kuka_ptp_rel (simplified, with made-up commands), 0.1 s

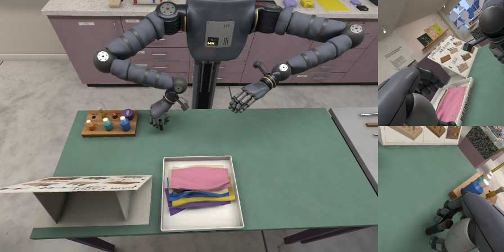R joints 70 54 -102 131 42 -109 147, 384 -278 45, 0 0 -100, 39 -92 0, 23, tips 16 26 125, 24 64 126, 7 66 126, -10 40 66, -21 40 59. L joints 97 61 -116 135 3 -15 78, 430 53 205, 30 -46 -84, -41 73 -54, 65, tips 15 -7 124, 21 -87 126, 4 -87 125, -12 -88 121, -27 -89 109. Torso joints 742. Base. Camera 978 -198 826, -59 6 -80, 6 100 3

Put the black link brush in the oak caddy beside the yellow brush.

R: GRIP(13.7)
R: SET_thumb({thumb_x -0.5, thumb_y 1.9, thumb_z 0.0})
R: SET_index({index_x 0.0, index_y -2.1, index_z 0.1})
R: SET_middle({middle_x 0.0, middle_y -2.4, middle_z 0.0})
L: GRIP(65.2)
